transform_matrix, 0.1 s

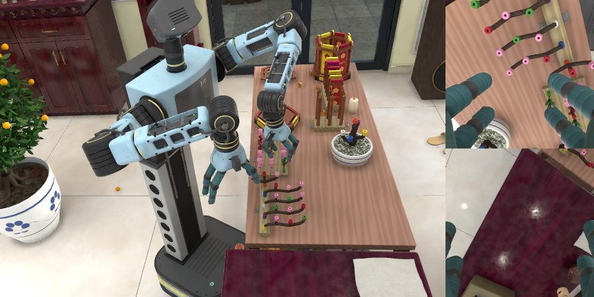R 455 -288 465, 0 0 -100, 47 88 0, 112, tips 19 -66 131, 19 66 131, -19 66 131, -19 -66 131. L 409 68 283, 12 11 -99, -99 -9 -13, 49, tips 19 33 131, 19 -33 131, -19 -33 131, -19 33 131. Base. Camera 907 -858 1197, -49 59 -64, 82 57 -9
right matrix: -0.880 0.474 -0.002 0.455 0.474 0.880 0.000 -0.288 0.002 -0.001 -1.000 0.465; gripper: 0.112; thumb: 0.019 -0.066 0.131; index: 0.019 0.066 0.131; middle: -0.019 0.066 0.131; ring: -0.019 -0.066 0.131
left matrix: 0.105 -0.987 0.118 0.409 -0.990 -0.093 0.109 0.068 -0.097 -0.128 -0.987 0.283; gripper: 0.049; thumb: 0.019 0.033 0.131; index: 0.019 -0.033 0.131; middle: -0.019 -0.033 0.131; ring: -0.019 0.033 0.131
base: 0.000 0.000 0.000

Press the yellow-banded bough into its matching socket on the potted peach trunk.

right matrix: -0.880 0.474 -0.002 0.455 0.474 0.880 0.001 -0.288 0.003 0.000 -1.000 0.465
left matrix: -0.272 -0.949 0.161 0.408 -0.948 0.293 0.121 0.013 -0.162 -0.120 -0.979 0.233; thumb: 0.019 0.032 0.131
